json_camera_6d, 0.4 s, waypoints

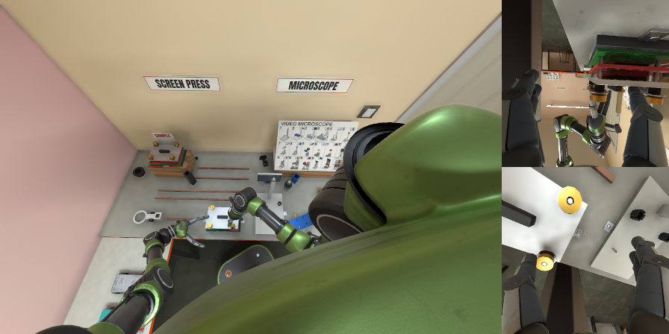R -48 266 902, 14 44 89, 83 -55 13, 126, tips 0 -82 142, 12 74 147, -12 74 146. L -251 345 902, 92 22 33, 3 -87 50, 126, tips 0 75 146, 12 -74 147, -12 -74 147. Base. Camera 1021, 0 -52 -85
{"right": {"position": [-0.048, 0.266, 0.902], "rotation": [-0.544, -0.715, 0.440, 0.827, -0.546, 0.135], "gripper": 0.126, "thumb": [0.000, -0.082, 0.142], "index": [0.012, 0.074, 0.147], "middle": [-0.012, 0.074, 0.146]}, "left": {"position": [-0.251, 0.345, 0.902], "rotation": [-0.396, 0.449, 0.801, 0.027, -0.866, 0.499], "gripper": 0.126, "thumb": [0.000, 0.075, 0.146], "index": [0.012, -0.074, 0.147], "middle": [-0.012, -0.074, 0.147]}, "base": [0.000, 0.000, 0.000]}

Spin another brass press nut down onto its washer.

{"right": {"position": [-0.022, 0.262, 0.905], "rotation": [-0.538, -0.719, 0.440, 0.831, -0.541, 0.131], "gripper": 0.126, "thumb": [0.000, -0.074, 0.147], "index": [0.012, 0.074, 0.147], "middle": [-0.012, 0.074, 0.147]}, "left": {"position": [-0.251, 0.346, 0.903], "rotation": [-0.401, 0.467, 0.788, 0.023, -0.855, 0.518], "gripper": 0.126, "thumb": [0.000, 0.074, 0.145], "index": [0.012, -0.074, 0.146], "middle": [-0.012, -0.074, 0.146]}, "base": [0.000, 0.000, 0.000]}
